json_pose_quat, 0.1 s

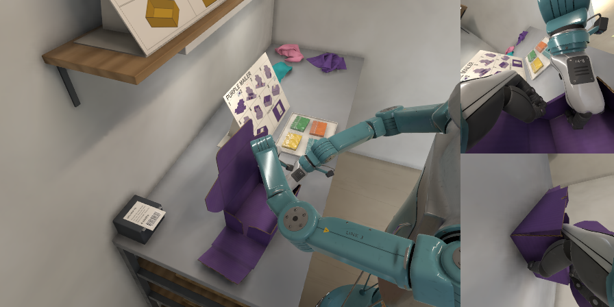R 508 -104 801, 57 -9 -82, 14 99 -2, 8, tips 13 31 123, 21 52 126, 4 56 124. L 546 -113 879, 5 -2 -100, -17 98 -3, 0, tips 12 -34 123, 21 -41 122, 5 -44 122. Base. Camera 279 606 1667, 38 -62 -68, -86 -50 -2
{"right": {"position": [0.508, -0.104, 0.801], "rotation": [0.300, 0.063, 0.951, -0.029], "gripper": 0.008, "thumb": [0.013, 0.031, 0.123], "index": [0.021, 0.052, 0.126], "middle": [0.004, 0.056, 0.124]}, "left": {"position": [0.546, -0.113, 0.879], "rotation": [0.022, -0.087, 0.996, -0.012], "gripper": 0.000, "thumb": [0.012, -0.034, 0.123], "index": [0.021, -0.041, 0.122], "middle": [0.005, -0.044, 0.122]}, "base": [0.000, 0.000, 0.000]}

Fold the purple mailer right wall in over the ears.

{"right": {"position": [0.511, -0.108, 0.789], "rotation": [0.306, 0.064, 0.949, -0.036], "gripper": 0.000, "thumb": [0.014, 0.036, 0.122], "index": [0.022, 0.051, 0.126]}, "left": {"position": [0.545, -0.107, 0.857], "rotation": [0.017, -0.085, 0.996, -0.002], "thumb": [0.012, -0.037, 0.122], "index": [0.025, -0.053, 0.125], "middle": [0.004, -0.047, 0.125]}}
